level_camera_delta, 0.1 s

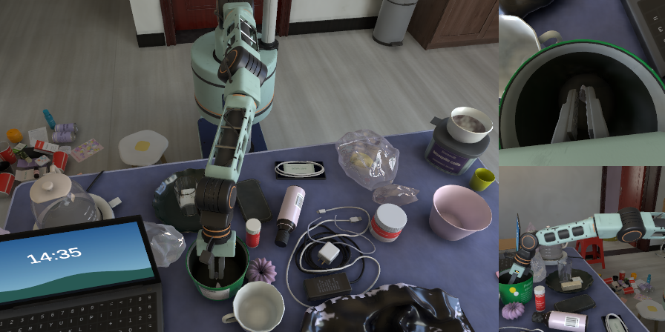R -59 862 373, -1 88 -47, -100 0 2, 11. Camera 916, 2 76 65, 100 -2 0

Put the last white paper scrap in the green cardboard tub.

R499519496499500500513
